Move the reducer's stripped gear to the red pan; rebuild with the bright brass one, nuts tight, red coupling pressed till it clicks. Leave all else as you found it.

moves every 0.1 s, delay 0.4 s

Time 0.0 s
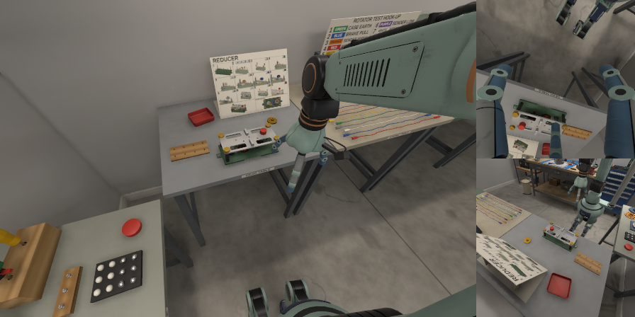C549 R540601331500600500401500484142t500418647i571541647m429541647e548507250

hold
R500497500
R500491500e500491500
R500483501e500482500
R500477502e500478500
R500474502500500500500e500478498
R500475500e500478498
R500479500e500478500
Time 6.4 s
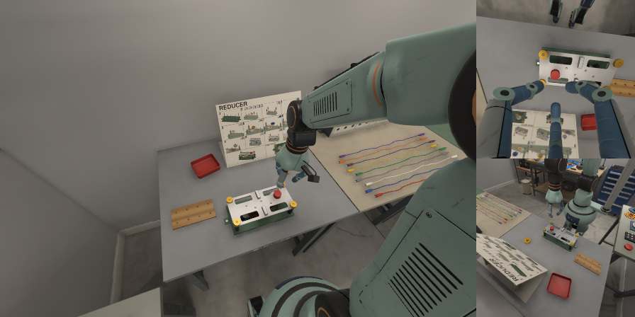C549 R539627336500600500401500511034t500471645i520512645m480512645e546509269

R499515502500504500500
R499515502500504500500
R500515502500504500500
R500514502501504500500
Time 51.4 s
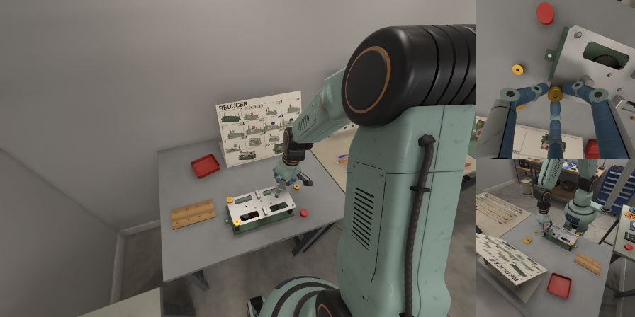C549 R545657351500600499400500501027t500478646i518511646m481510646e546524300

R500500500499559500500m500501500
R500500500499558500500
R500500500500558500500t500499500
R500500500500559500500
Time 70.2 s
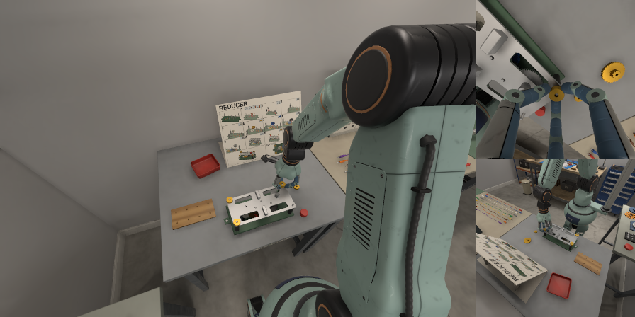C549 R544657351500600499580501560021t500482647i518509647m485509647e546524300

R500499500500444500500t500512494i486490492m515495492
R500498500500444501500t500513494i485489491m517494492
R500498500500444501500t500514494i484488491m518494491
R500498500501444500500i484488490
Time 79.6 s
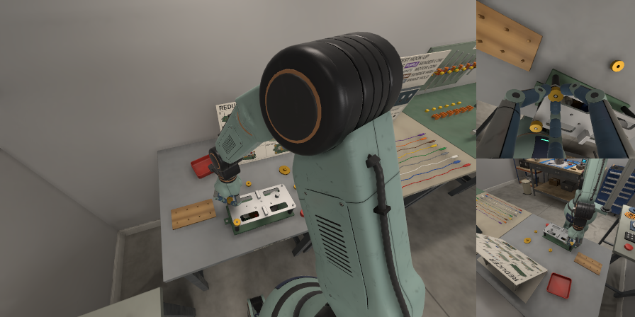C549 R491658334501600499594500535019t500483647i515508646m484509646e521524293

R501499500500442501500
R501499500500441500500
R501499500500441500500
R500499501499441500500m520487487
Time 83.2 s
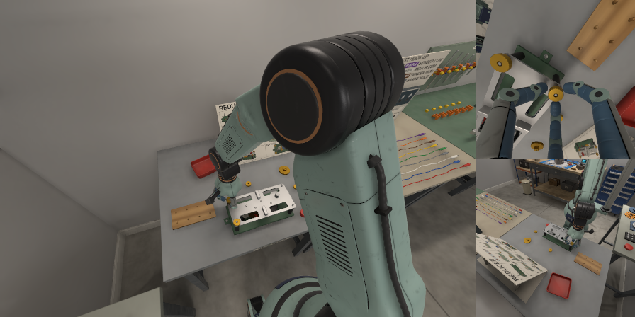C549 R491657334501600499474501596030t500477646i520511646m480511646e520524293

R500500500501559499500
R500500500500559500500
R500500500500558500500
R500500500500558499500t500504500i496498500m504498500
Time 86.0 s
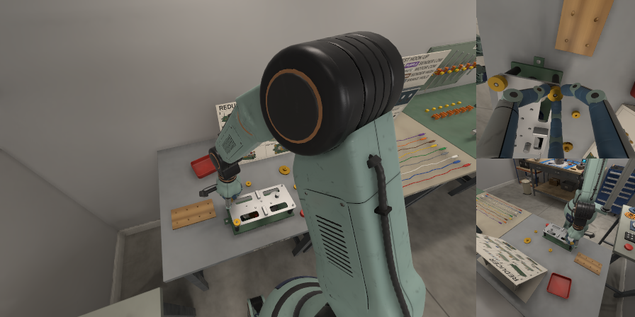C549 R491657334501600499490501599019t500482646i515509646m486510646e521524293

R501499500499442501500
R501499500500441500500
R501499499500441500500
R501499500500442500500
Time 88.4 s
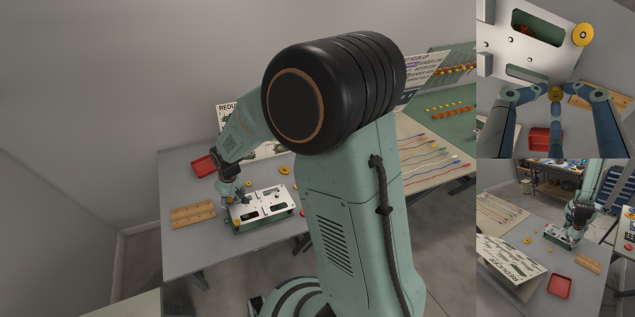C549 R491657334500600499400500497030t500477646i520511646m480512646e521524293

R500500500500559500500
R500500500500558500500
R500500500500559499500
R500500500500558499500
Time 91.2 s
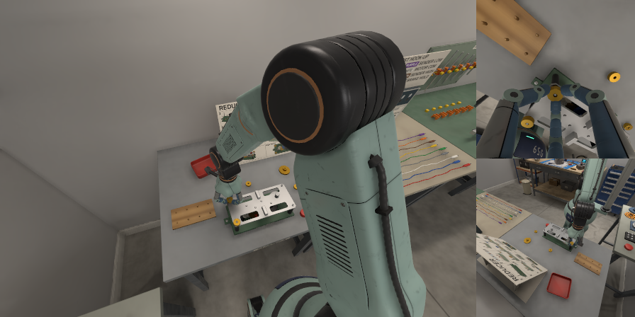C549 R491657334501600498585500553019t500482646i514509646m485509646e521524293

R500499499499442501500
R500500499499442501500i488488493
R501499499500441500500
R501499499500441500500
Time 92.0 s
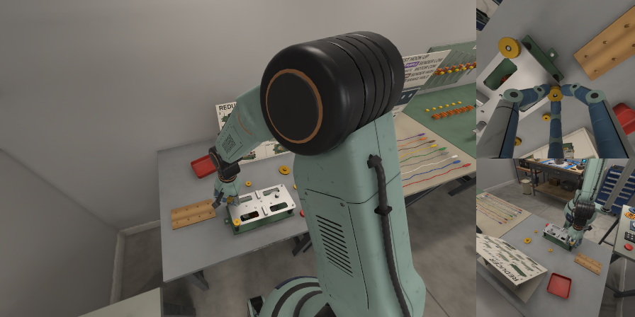C549 R491657334501600499430501572019t500482646i515509646m485509646e521524292

R501500500500441500500i488487492
R501500500500442501500
R501499500500441501500
R501499500500442500500
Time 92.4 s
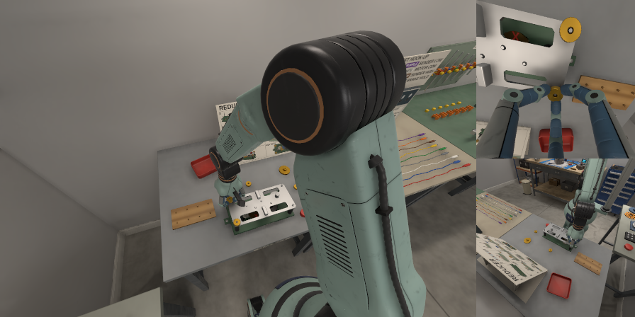C549 R491657334500600499400500491019t500482646i515509646m485509646e521524292

R501500500500441500500t500509496i491491494m510492494
R501500501500441501500t500503498i497497498m504497498
R500499501500450501500t500499500i501501500m499501500
R500499501500491500500t500497500i503501500m498502500
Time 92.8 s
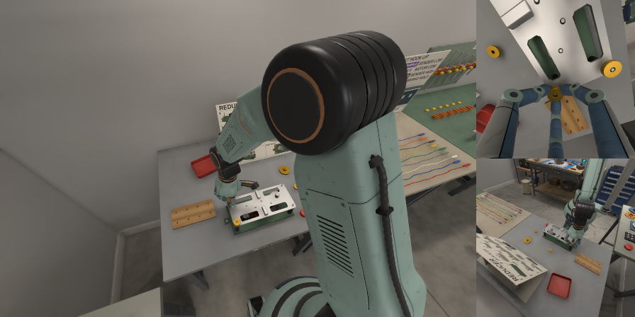C549 R491657334500600499445499417019t500482646i515509646m485509646e521524293

R500500501500535499500t500497500i503501500m498502500
R500500500500555499500
R500500500501559499500t500499500
R500500500501558499500i502501500m499500500
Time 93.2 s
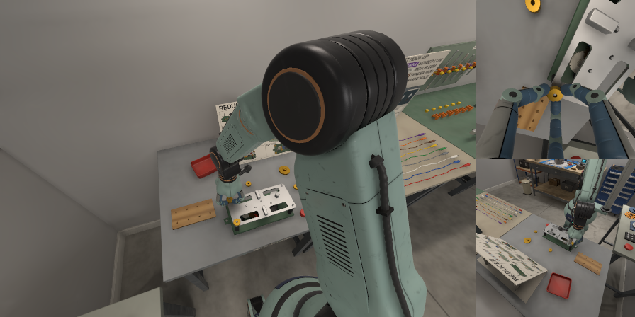C549 R491657334500600498526498404021t500481646i515510646m484509646e521524293

R500500500500558500500i502501500m498500500
R500500500500559500500t500499500
R500500500500559499500
R500500500500559499500
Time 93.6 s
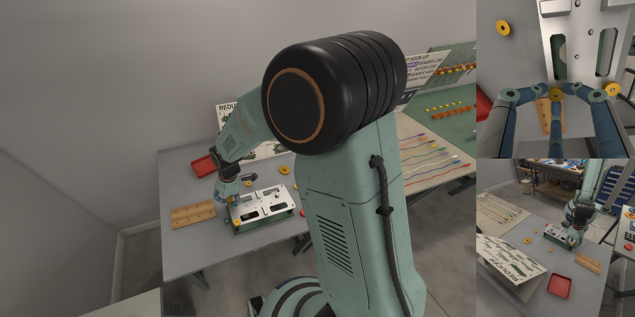C549 R491657334501600499459499409027t500478646i518511646m482511646e521524292

R500500500500559500500
R500500500501558500500
R500500500500558499500
R500500500500558499500
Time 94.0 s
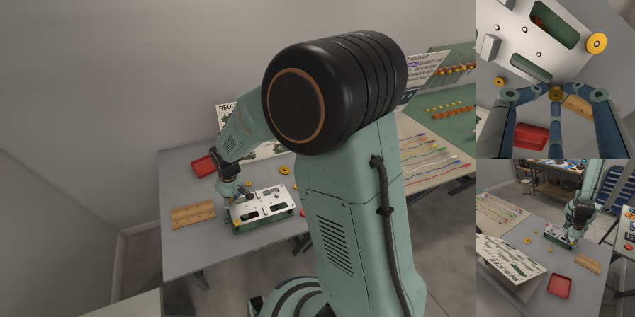C549 R491657334501600499403501474029t500477646i520512646m481511646e521524292

R500500500500559499500
R500500500500559500500
R500500500501558500500
R500500500501559499500
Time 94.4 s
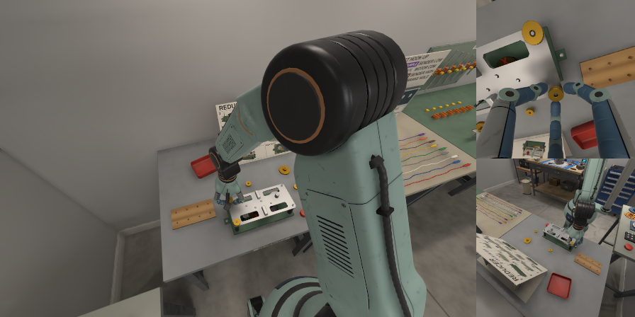C549 R491657334501600499420502559030t500477646i520512646m480511646e521524293

R500500500500558499500
R500500500500558500500
R500500500501559500500
R500500500500558499500
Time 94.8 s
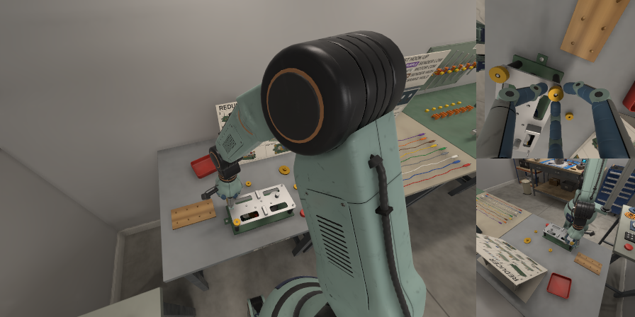C549 R491657334501600499496501600030t500477646i520512646m480511646e521524292

R500500500500558499500
R500500500501559499500
R500500500501558500500t500504500i496498500m504498500
R500500500500558500500
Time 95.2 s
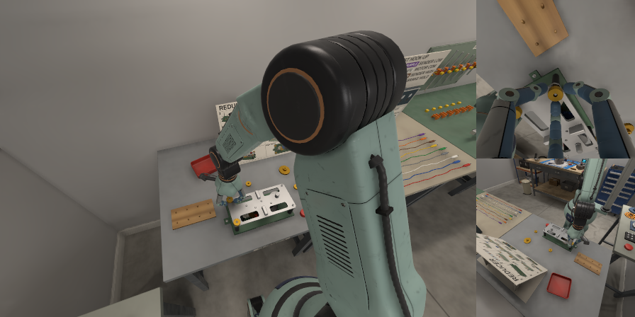C549 R491657334501600499576500565030t500477646i520512646m480511646e521524292

R500500500500554499500i496498500
R500500500500534499500t500504500i496497500m504498500
R500500500500512500500t500499500i496497500m499500500
R500500500t500501500i498499499m502498499
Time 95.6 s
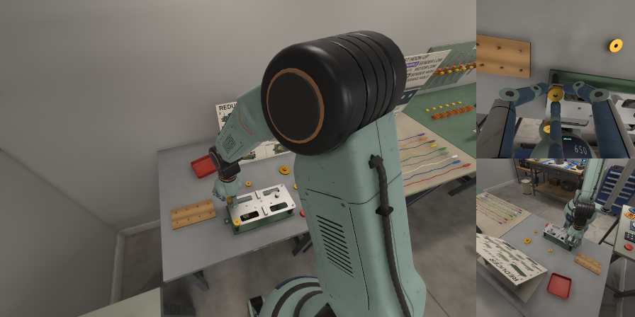C549 R491657334500600499598499482029t500478646i519511646m481511646e521524293

Rt500506497i492496495m508494495
R500500500500495500500t500510496i489494494m512492494
R500500500500475500500t500509496
R500500500500453501500m510493495
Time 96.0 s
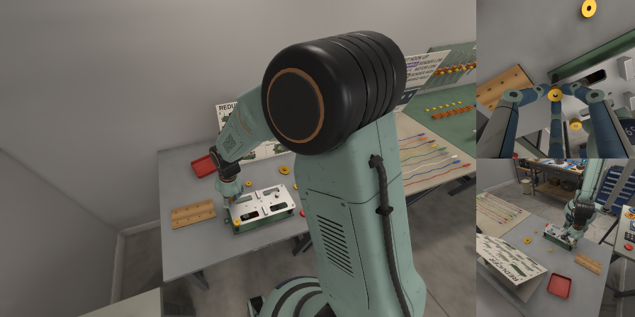C549 R491657334500600498576498435023t500480647i516509647m483511647e521524293

R499500500500443501500i490493494m511493494
R499500500500442501500t500510495i488492493m513492493
R499500500500442500500t500511495i487491492m515491492
R500499499500442500500t500511495i486490492
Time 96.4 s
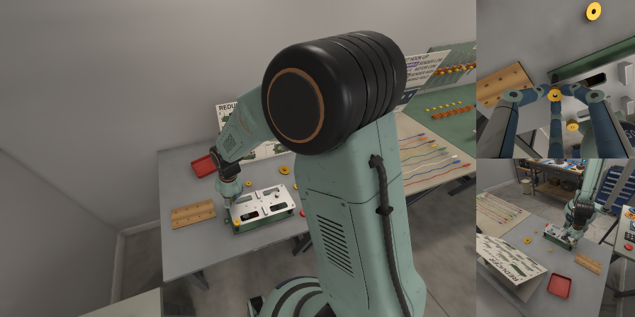C549 R492657334501600498585499448020t500481646i514509646m484509646e521524293

R500499499499441501500i487490492
R500500499499441501500
R500500499500442501500
R500499499500441501500
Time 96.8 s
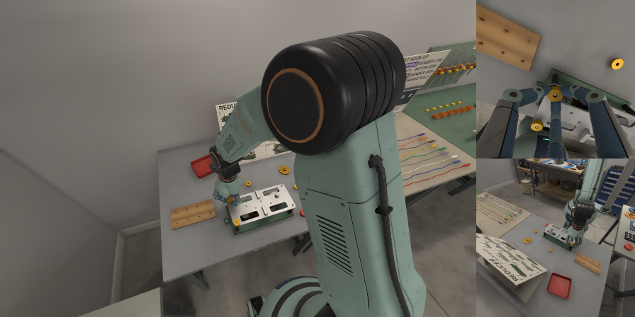C549 R491657334501600499595500532019t500482646i514509646m484509646e521524293

R500499499500441500500
R501500499499442500500
R501500499499442500500
R501499499500442501500
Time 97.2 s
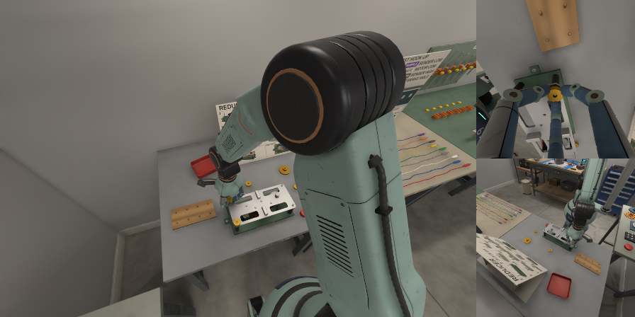C549 R491657334501600499534501594019t500482646i514509646m485509646e521524292

R501499499500441501500
R501500500499442500500i487489492m515491492
R501500500499442500500
R501499500500441500500
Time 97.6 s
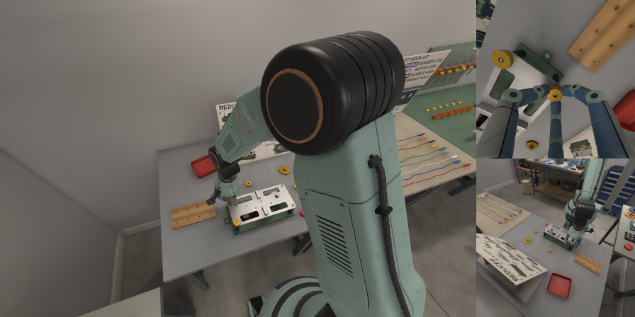C549 R491657334501600499439501579019t500482646i514509646m485509646e521524292

R501499500500441501500
R501500500500442501500
R501500500500442500500
R501499500500441500500
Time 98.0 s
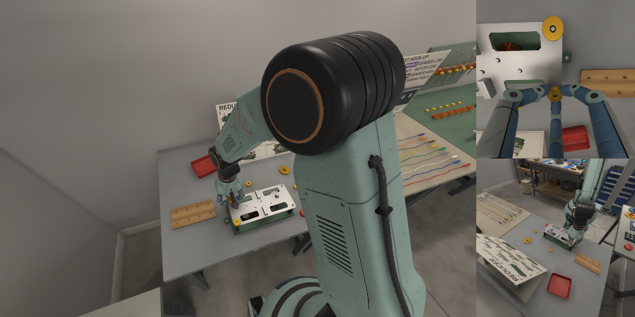C549 R491657334501600499401501513019t500482646i514509646m485510646e521524293

R501500501499441500500
R500500501500441500500t500509496i491491494m511493494
R500499501500442501500t500503499i497497498m504498498
R500499501500449501500t500499500i501501500m499500500
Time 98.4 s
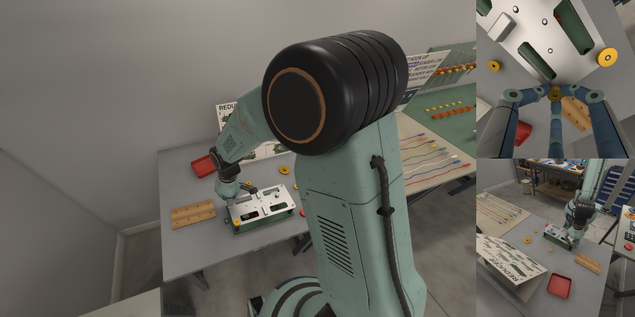C549 R491657334500600499428500431019t500482646i514509646m485510646e521524292

R500500501500490500500t500497500i502502500m497501500
R500500500500533499500t500497500i502501500m498501500
R500500500500553499500
R500500500500556500500t500500499i501500500
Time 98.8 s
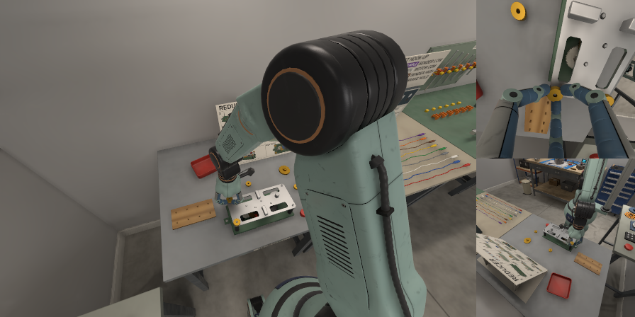C549 R491657334500600499509499400020t500481646i515509646m485510646e521524292

R500500500500556500500t500501500
R500500500500557499500
R500500500500556499500t500499501i502501500m499500500
R500500500501556499500
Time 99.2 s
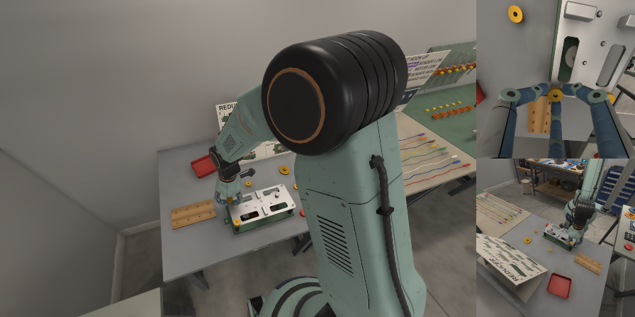C549 R491657334501600499482499402026t500478646i517511646m482511646e521524292

R500500500501557499500
R500500500500556500500t500499500i502500500m499500500
R500500500500556500500t500499500
R500500500500557499500t500499500
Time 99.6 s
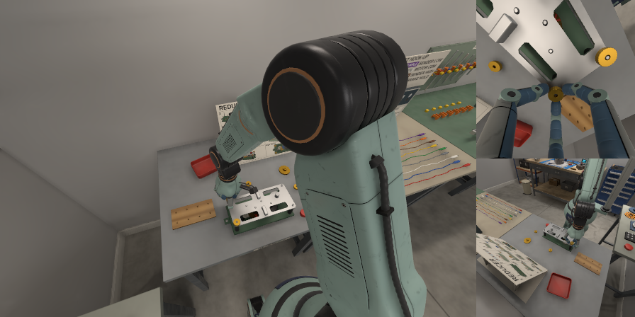C549 R491657334501600498414500448026t500479646i518511646m482511646e521524292

R500500500500556499500
R500500500500555500500
R500500500500556500500
R500500500500556499500t500504500i497498500m504498500
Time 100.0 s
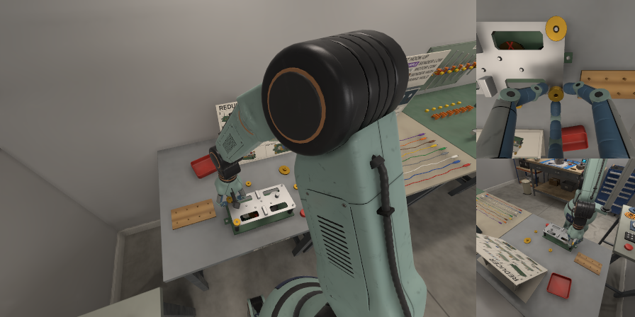C549 R491657334501600499405501532029t500478646i520512646m481511646e521524292

R500500500501556499500
R500500500501552500500t500504500i497498500m504498500
R500500500500533500500t500499500i496498500m504498500
Rt500501500i500501500m500499500
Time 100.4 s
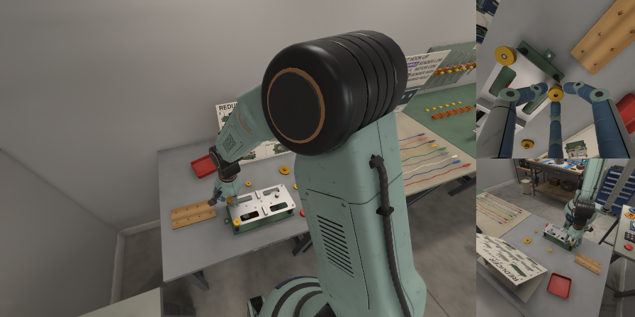C549 R491657334501600498462502592030t500477646i520512646m480511646e521524292

Rt500505498i494497497m506496497
Rt500510496i488494494m512493493
R500500499500496500500t500513494i484491491m516490491
R500499500500476500500
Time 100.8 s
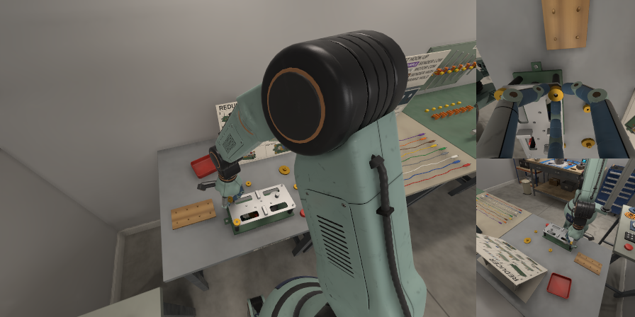C549 R491657334501600498531501595023t500480647i518510647m484510647e521524293

R500499500500455501500t500511495
R500499500500446501500
R500499500500444501500i486491493
R500499499500443500500m515491492
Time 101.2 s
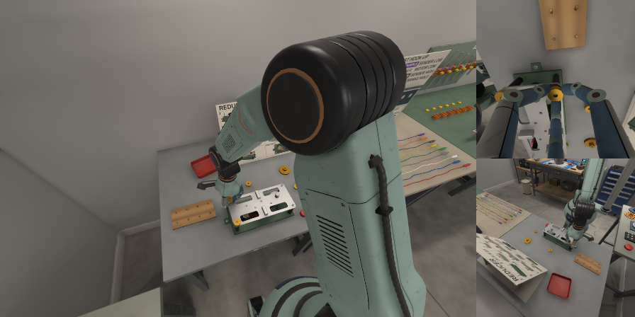C549 R491657334501600498530501595020t500482646i516509646m486509646e521524293

R500498499500443500500
R500498500499444500500
R501498500499444501500
R501498500500443501500
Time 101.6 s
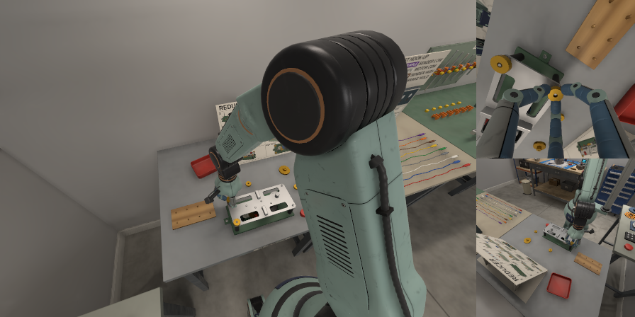C549 R491657334501600499457501590019t500482646i516509646m485509646e521524292

R500498500500444500500
R500498500500444500500
R501498500500444501500
R501498500500444501500
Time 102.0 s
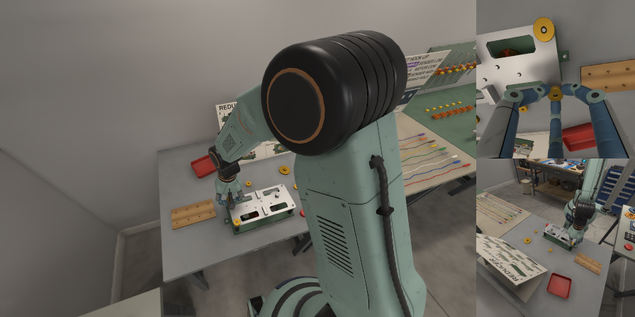C549 R491656334500600499401501515020t500482646i516509646m485509646e521524292

R500498500500444500500
R500497500500444500500
R500498500499444500500
R501500500499444500500
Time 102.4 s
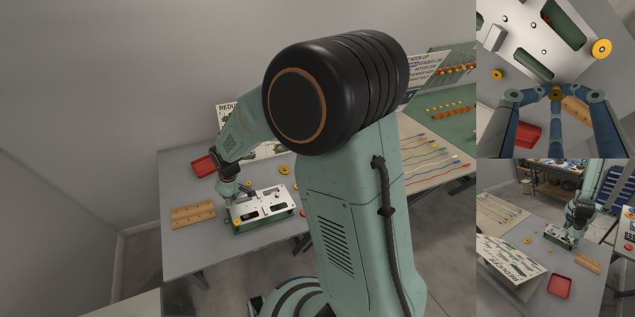C549 R491656334500600499418500443020t500482646i516509646m485509646e521524292

R500500500500448501500
R500499499500468501500
R501499500500488500500
R500500500
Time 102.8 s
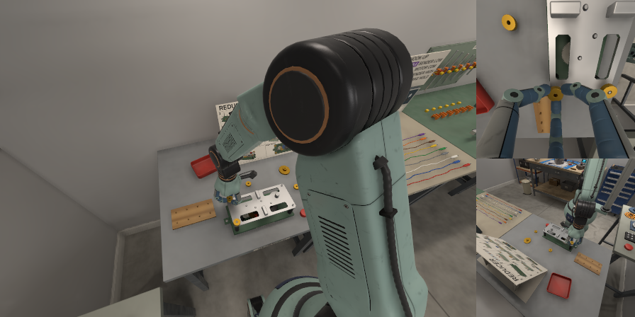C549 R491656334501600499489499401019t500482646i516509646m486509646e521524292

hold
R500499500500502500500
R500493499500507500500
R498487497500515500500
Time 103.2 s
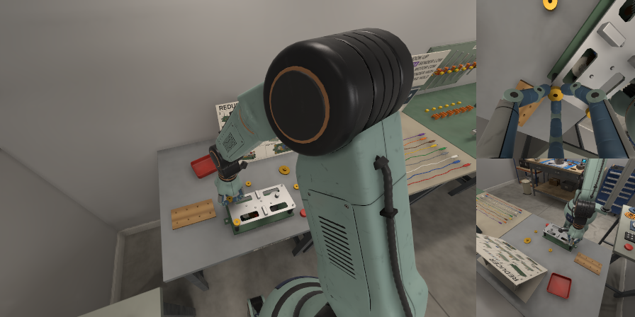C549 R491655334500600499539498408019t500482646i516509646m486509646e521523292

R495484491500530500500
R492485486500544499500
R489491482500549499500
R486498479500550500500
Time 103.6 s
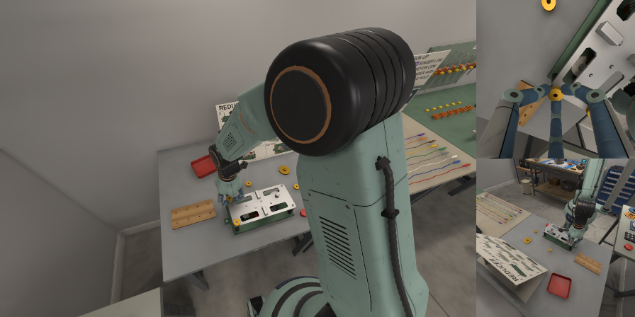C549 R491654334501600498531498405019t500482646i516509646m486509646e522522290

R485506478500551500500
R485513477500551499500
R485518478500550499500
R487521479500550500500
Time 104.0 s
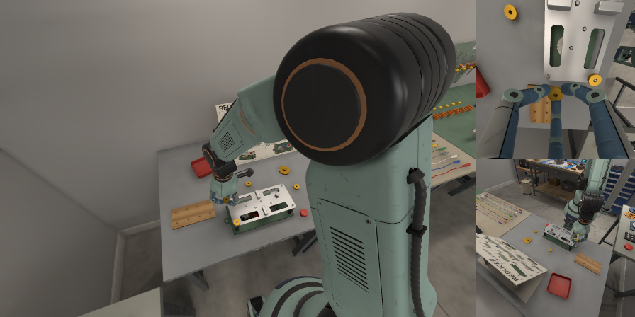C549 R488649329501600499477499403019t500482646i516509646m486509646e522519285

R488523481500551500500
R489524483500551500500
R490524485500550500500
R492523487500550500500
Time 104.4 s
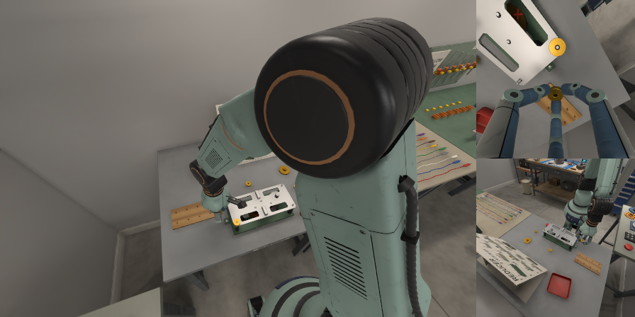C549 R481654319501600499415501447019t500482646i516509646m486509646e517520284

R495521491500551500500
R497518494500548500500
R498515497500531500500
R499513499500512500500t500508496i489494494m511492494
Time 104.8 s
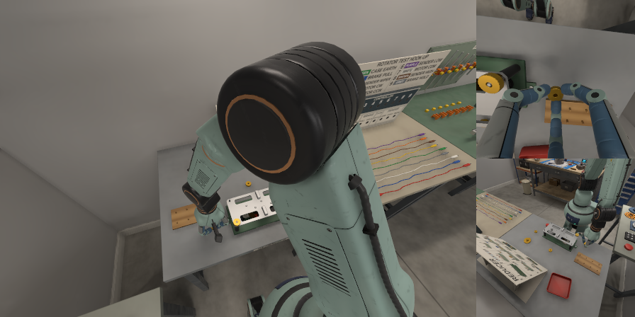C549 R476664311501600499402502520019t500482646i516509646m486509646e509525286

R500508500t500503499i496498498m504497498
Rt500499500i501501500m499501500
Rt500497500i503502500m497502500
Rt500495500i504502500m496503500
